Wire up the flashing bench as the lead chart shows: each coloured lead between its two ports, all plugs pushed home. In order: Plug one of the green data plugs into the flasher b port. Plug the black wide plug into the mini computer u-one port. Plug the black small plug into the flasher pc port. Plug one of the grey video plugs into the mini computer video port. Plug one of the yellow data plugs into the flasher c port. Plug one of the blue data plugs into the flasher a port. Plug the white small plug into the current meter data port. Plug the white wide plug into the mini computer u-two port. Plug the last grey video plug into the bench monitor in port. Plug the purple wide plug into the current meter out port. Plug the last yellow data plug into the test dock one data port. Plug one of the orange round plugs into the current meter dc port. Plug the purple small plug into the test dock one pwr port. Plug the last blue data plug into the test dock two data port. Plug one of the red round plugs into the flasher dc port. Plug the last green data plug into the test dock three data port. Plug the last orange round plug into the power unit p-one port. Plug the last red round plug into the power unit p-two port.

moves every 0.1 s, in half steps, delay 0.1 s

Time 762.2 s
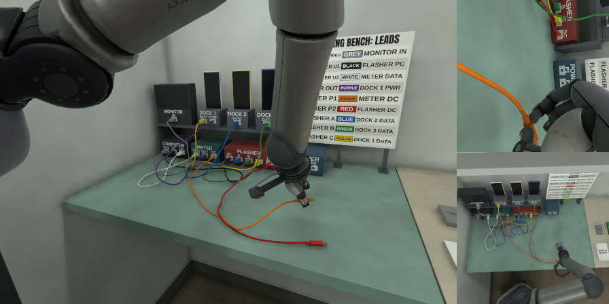C519 R543577377543590500499500600001t514528590i516547591m505537555r492535549e519471320

B492461499
B489450499
B488445499
B489448499
B491457499
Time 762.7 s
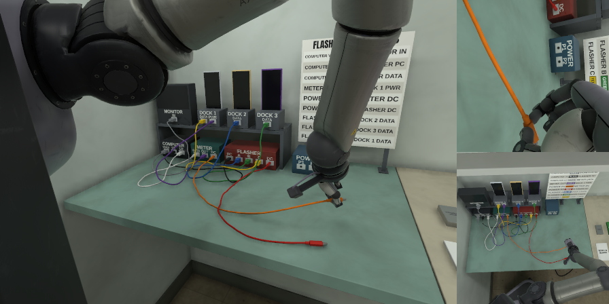C519 R563577375543590500500500600001t514528590i516547591m505537555r492535549e539471318

B494471499
Rt501503500i501496498
hold
hold
hold
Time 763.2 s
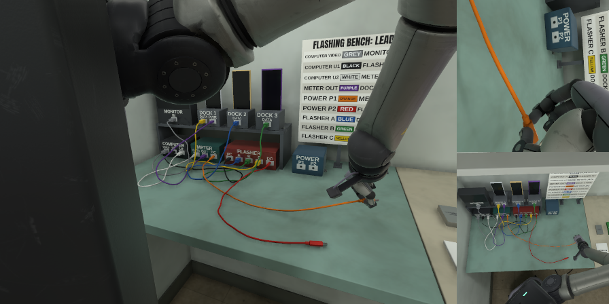C519 R576577374543590500500500600001t515528590i516547591m505537555r492535549e552470317

hold
hold
hold
hold
hold
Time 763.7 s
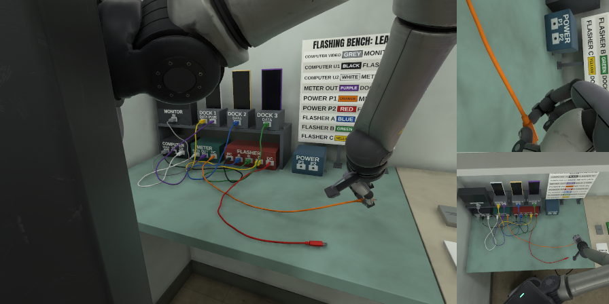C519 R576577374543590500500500600001t515528591i516547591m505537555r492535549e551471317

R489496508500492500500
R479492516500482500500
R464486526500470500500
R453484531500460500500
R447484537500454500500
